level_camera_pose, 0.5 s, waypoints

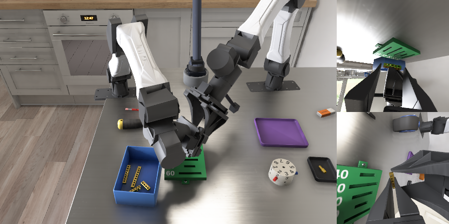R 72 526 565, 72 59 36, 44 -80 41, 8. L 87 522 571, -58 67 -47, 52 -14 -84, 52. Camera 595, -1 62 78, 100 1 0
R518632391572559536544420541008 L522630393442567453552486416052

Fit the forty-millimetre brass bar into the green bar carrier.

R518632391573558536544420541023 L522631393442567453552486416029
